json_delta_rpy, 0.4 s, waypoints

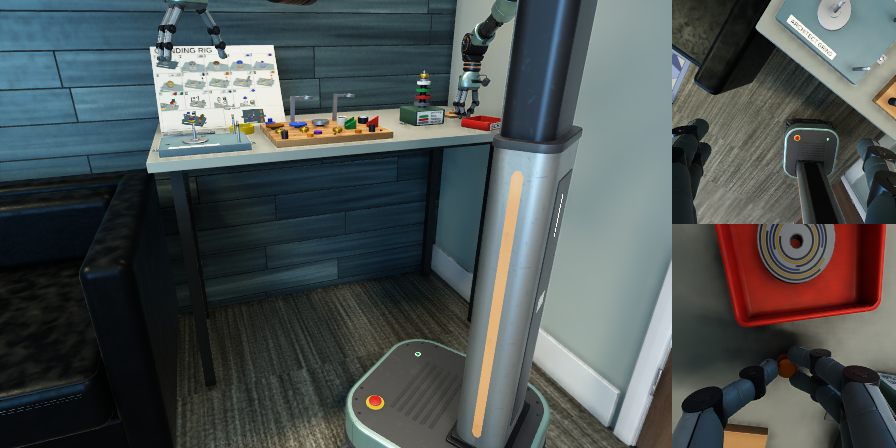R 294 -671 877, 1 5 -100, 33 94 5, 7, tips 0 -13 145, 12 12 147, -12 12 146. L 563 239 1105, 0 0 -100, 0 -100 0, 126, tips 0 75 145, 12 -74 147, -12 -74 147. Base. Camera -300 840 1124, 57 -72 -39, -79 -62 -1

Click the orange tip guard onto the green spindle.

{"right": {"position": {"x": 75.9, "y": 27.9, "z": 137.0}, "rotation": {"roll": 0.3, "pitch": -0.3, "yaw": -2.8}, "grip": 0.00, "thumb": {"thumb_x": 0.0, "thumb_y": 10.8, "thumb_z": -4.6}, "index": {"index_x": 0.0, "index_y": -8.8, "index_z": -3.2}, "middle": {"middle_x": 0.0, "middle_y": -8.0, "middle_z": -2.9}}, "left": {"position": {"x": -0.3, "y": 0.0, "z": 0.1}}, "base": {"forward": 0.2, "left": -0.1, "turn_left": 0.0}}
